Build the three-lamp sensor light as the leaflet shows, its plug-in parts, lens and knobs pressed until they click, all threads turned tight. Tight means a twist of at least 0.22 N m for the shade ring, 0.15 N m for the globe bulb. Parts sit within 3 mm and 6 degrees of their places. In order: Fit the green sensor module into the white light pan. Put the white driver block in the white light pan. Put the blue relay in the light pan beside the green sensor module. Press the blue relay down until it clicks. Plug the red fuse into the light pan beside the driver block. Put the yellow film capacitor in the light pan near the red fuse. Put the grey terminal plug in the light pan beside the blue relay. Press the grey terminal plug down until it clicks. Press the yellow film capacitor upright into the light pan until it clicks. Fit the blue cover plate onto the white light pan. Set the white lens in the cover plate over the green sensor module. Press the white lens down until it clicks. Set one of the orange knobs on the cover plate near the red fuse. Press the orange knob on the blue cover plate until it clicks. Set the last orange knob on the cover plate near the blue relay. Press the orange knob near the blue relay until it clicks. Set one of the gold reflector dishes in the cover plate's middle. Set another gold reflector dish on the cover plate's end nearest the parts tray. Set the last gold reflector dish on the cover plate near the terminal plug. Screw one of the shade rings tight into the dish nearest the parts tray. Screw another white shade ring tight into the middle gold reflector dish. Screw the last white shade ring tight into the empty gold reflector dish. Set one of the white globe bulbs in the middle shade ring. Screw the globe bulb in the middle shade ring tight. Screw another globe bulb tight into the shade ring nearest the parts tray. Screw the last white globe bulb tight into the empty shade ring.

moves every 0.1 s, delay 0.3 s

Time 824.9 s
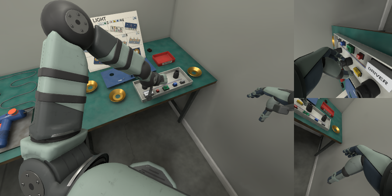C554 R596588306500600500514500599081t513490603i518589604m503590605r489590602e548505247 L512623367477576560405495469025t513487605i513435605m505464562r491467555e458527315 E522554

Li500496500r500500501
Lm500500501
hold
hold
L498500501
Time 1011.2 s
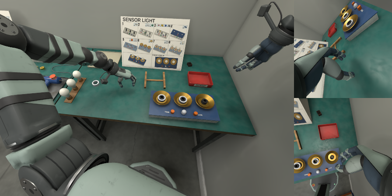C554 R585571340433572482563568538015t512525604i520553605m505553605r492534556e575522265 L468622362500600500403500475052t513493604i520429606m505428605r492466556e422528309 E522554

L449506513500496501500
L449506513500496500500
L449505514500496500500
L452505513501496501500
L457505511501496501500
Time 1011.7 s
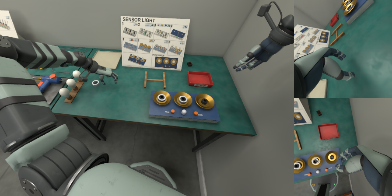C554 R585571340433572482563568538015t512525604i520553605m505553605r492534556e576522265 L440625370500600500405500468052t513493604i520429606m505428605r492466556e412535307 E522554

L465503509500497500500
L477502505500498500500
hold
L499498499
hold
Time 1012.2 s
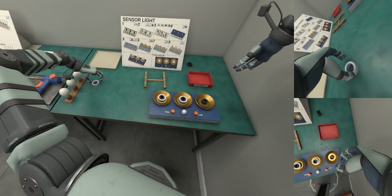C554 R585571340433572482563568538015t512525604i520553605m505553605r492534556e576522265 L418628377501600500408501462052t513493604i520429606m505428605r492466556e404546308 E522554

hold
hold
hold
L503499498
hold
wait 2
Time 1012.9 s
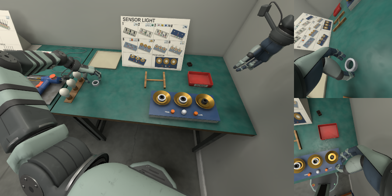C554 R585571340433572482563568538015t512525604i520553605m505553605r492534556e576522265 L417628377500600500408500461052t513493604i520429606m505428605r492466556e404547308 E522554

L501504498
L501509498500499500500
L501511498
L501508499
L501504499
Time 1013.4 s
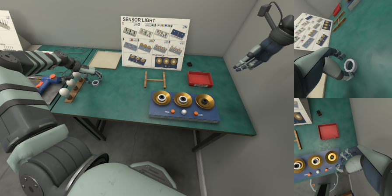C554 R585571340433572482563568538015t512525604i520553605m505553605r492534556e576522265 L417630377500600500408500461052t513493604i520429606m505428605r492466556e404547308 E522554

hold
L500499498
hold
hold
hold
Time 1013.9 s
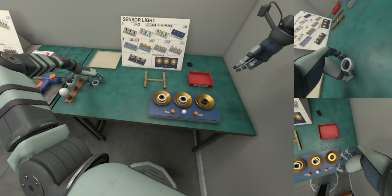C554 R585571340433572482563568538015t512525604i520553605m505553605r492534556e576522265 L417633377500600500408500461052t513493604i520429606m505428605r492466556e404549309 E522554

Lt500496500i500502500m500503500
Lt500495500i500504500m500505500
Lm500505500
Lt500496500i500504500m500505500
Lt499496500i500505500m500505500
Lt499496500i500506500m500505500
Lt500496500i500506500m500505500
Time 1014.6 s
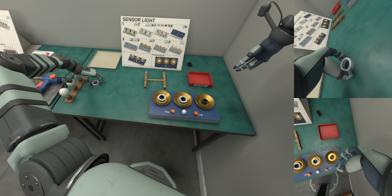C554 R585571340433572482563568538015t512525604i520553605m505553605r492534556e576522265 L417633377500600500408500461044t513489605i520432606m505432605r492466556e404549309 E522554

Lt500501500i500502500m500501500
Lt501495499i499503499m500502499r500500499
Lt501489499i499505499m500503499r500500498
Lt501485498i499506499m500505499r500500497
Lm500505499
L503492498t501486497i499508498m500507498r500500498
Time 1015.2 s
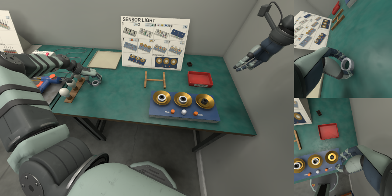C554 R585571340433572482563568538015t512525604i520553605m505553605r492534556e576522265 L417633377500600500408500461038t513488605i520437606m505437605r492466555e404549309 E522554

L507480497r500500498
L520475494r500500498
R501499498 L537482489i499508499r500500498
L549489486e513477497
L552492485r500500498e514480498
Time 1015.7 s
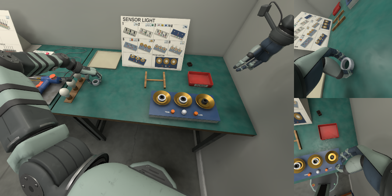C554 R585571340433572482563568538015t512525604i520553605m505553605r492534556e576522265 L419630377500600500408500461035t513485604i520437605m505438605r492466552e404546308 E522554

L553493485e516482500
L552493486e517485502
L552493485t500486498r500499499
L553492485
L552493485
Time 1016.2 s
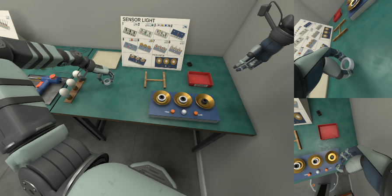C554 R585571340433572482563568538015t512525604i520553605m505553605r492534556e576523265 L442624371500600500408500461035t513485604i520438606m505438605r492466549e411534306 E522554

L553493485r500499499
L553493485
L552493486
L552492486
L552493485
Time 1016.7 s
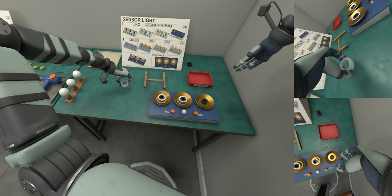C554 R585571340433572482563568538015t512525604i520553605m505553605r492534556e575523265 L466621364500600500408500461035t512486604i520438606m505438605r492465548e422527307 E522554

L553493485
L552493485
L553493485500500499500e532499504
L552494485
L552495485
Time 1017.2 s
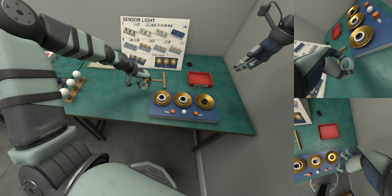C554 R585571340433572482563568538015t512525604i520553605m505553605r492534556e575522265 L497617356499600500408499461035t512486605i520438606m505438605r492465547e438522309 E522554

L552495485
L552495485
L551496485
L552496485
L551496486
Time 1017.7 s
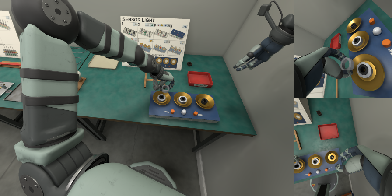C554 R585571340433572482563568538015t512525604i520553605m505553605r492534556e575522265 L524615349500600500408500461035t512486605i520438606m505438605r492465547e456521309 E522554

L551496486t502486498r500499499
L551496485
L550496485
L546498487499500500500
L534505490
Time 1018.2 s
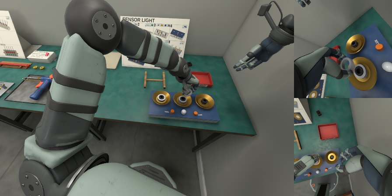C554 R585571340433572482563568538015t512525604i520553605m505553605r492534556e575522265 L552613342499600500408500460035t512486605i520438606m505438605r492464547e476524306 E522554

L518515494500500499500
L506516498
L500508500
hold
hold
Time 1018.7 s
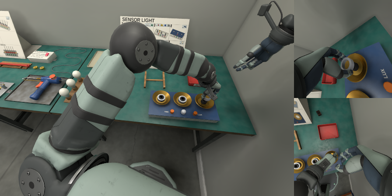C554 R585571340433572482563568538015t512525604i520553605m505553605r492534556e574522265 L572615337499600499408499461035t513486605i520438606m505438605r492464546e491532303 E522554

hold
hold
hold
L497499500
L496499500
hold
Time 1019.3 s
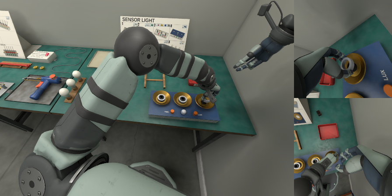C554 R585571340433572482563568538015t512525604i520553605m505553605r492534556e575522265 L573617337500600500408500461035t513486605i520438606m505438605r492464546e493534303 E522554

hold
hold
L499503499
L499506499
L499506499
L499504499
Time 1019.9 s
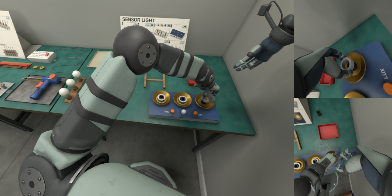C554 R585571340433572482563568538015t512525604i520553605m505553605r492534556e575522265 L572618337500600500408500461035t513486605i520438606m505438605r492464546e492533304 E522554

L499504499
L499505499
L499504499
L499504500
L499504500
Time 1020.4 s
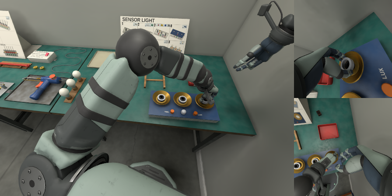C554 R585571340433572482563568538015t512525604i520553605m505553605r492534556e575522265 L572621337500600500408500461035t513486605i520438606m505438605r492464546e493535304 E522554

L499503499
L499502499
L499503499t500486497i500507499m499505499
hold
hold
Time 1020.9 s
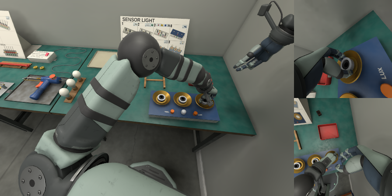C554 R585571340433572482563568538015t512525604i520553605m505553605r492534556e575522265 L572623337500600500408500461035t513486605i520438606m505438605r492464546e494536305 E522554

hold
Lt500493499i500503499m500503499
L499501500t500500501i500499500m501500500
L499500500t500501500m500499500
L498499500501500499500i500499500m500499500
L499497499504500493500t500500499i500499500m500498500
L500494500506500486500t500501500i500498500m500498500
L500493500507500482500t500503500i500495500m500495500
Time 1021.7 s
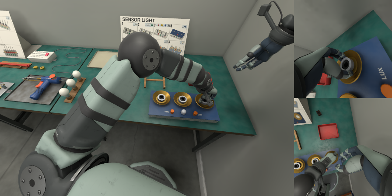C554 R585571340433572482563568538015t512525604i520553605m505553605r492534556e575522265 L572623337500600500408500461038t512488605i521437605m505437605r492464546e494537305 E522554

L501494503507500483500t501503500i500496500m500496500
L501496510505500489500
L502498518t500498500
L509499520t499495500
L517500515t499493500
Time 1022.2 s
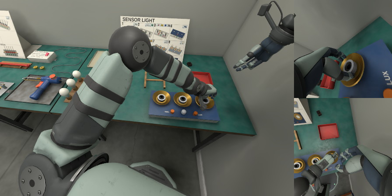C554 R585571340433572482563568538015t512525604i520553605m505553605r492534556e575522265 L574621338524597510411526462050t513495604i521433605m505433605r492464546e489535308 E522554

L521500505t501492500
L521499495
L517499486e512508496
L511500479t504498501e506505498
L500500476t505501501e498499501
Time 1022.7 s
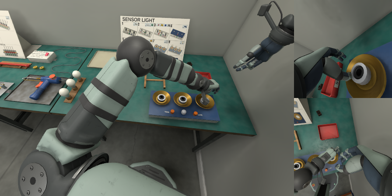C554 R585571340433572482563568538015t512525604i520553605m505553605r492534556e575522265 L581621345525596511412528462047t510492604i521432605m505432605r492464546e491541309 E522554

L490501477t505504501e493494502
L481501484t504507500
L475502492t502510500
L474502504t499511500
L477502513t496511500
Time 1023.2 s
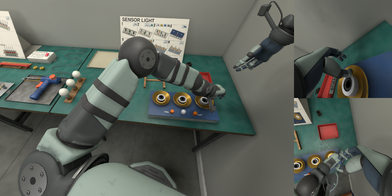C554 R585571340433572482563568538015t512525604i520553605m505553605r492534556e574522265 L583621336526596511412528463039t514484604i521432605m505432605r492464546e492541309 E522554

L486501521t493508500
L496500524t491503500
L507500521t491498500
L516499515t493495500
L520500505t497494500
